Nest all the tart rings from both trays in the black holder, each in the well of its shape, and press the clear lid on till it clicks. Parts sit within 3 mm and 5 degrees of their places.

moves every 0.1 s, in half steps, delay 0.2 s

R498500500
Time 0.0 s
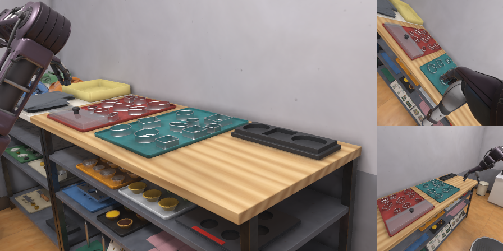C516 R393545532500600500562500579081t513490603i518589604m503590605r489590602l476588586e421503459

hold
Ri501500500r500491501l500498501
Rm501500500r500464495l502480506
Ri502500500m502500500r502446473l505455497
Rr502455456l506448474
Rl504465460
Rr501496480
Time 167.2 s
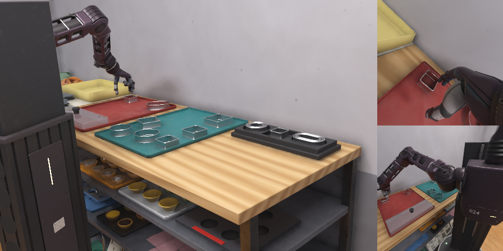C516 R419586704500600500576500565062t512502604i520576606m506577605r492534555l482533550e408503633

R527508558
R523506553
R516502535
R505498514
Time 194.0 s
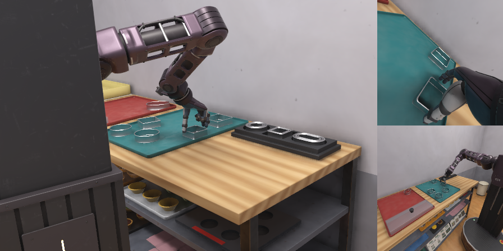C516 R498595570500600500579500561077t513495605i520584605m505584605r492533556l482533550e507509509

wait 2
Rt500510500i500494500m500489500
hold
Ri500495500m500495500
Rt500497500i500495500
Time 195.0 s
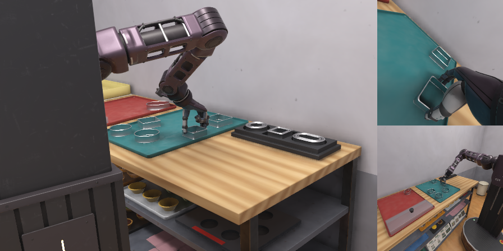C516 R498595570500600500579500561064t513500605i520577605m505577605r492533555l482533550e507510509

R498484500i499495500r500500497l501500498
R498460500m500493500l501500498
R506430496r500500498
R521410489r500500498l500500498
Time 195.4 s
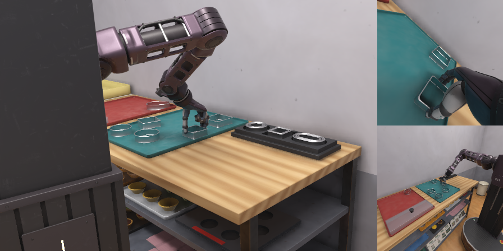C516 R497592570500600500579500561062t513503605i520577605m505577605r492533552l483533547e507508508

R549418479
R580450466r500500498l500500498e506458432
R604484457500498500500
R613498454
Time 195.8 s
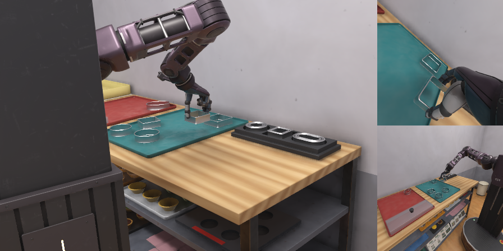C516 R504579567500600500579500561062t513503605i520577605m505577605r492533550l483533545e508499497

R615500452r499501499l500501499
R613498452500498498500
R615498452
R615498452
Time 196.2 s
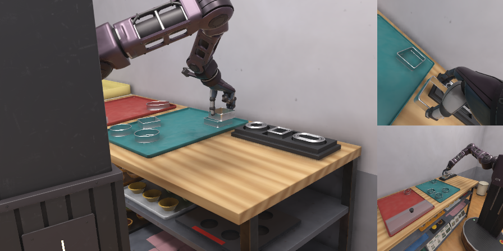C516 R526578559499600500578500562062t513503605i520577605m505577605r492534549l482534544e508494487

R611500454500500500500r500501499l500501499
R611498454500498500500e497498516
R602498459500498498500e506518506
R588498467
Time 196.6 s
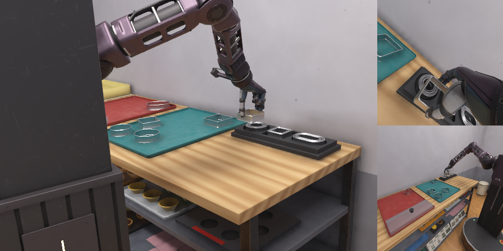C516 R551578548499600500577501563062t513503605i520577605m505577605r492535548l482535543e507492487

R559502477
R527504487
hold
hold
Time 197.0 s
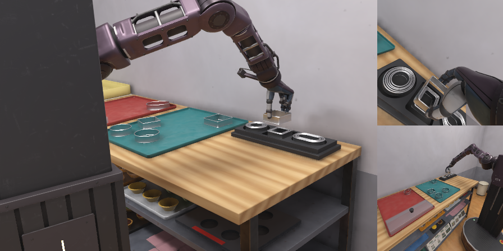C516 R564579543500600500577500564062t513503605i520577605m505577605r492535547l482535543e510499484

hold
hold
hold
hold
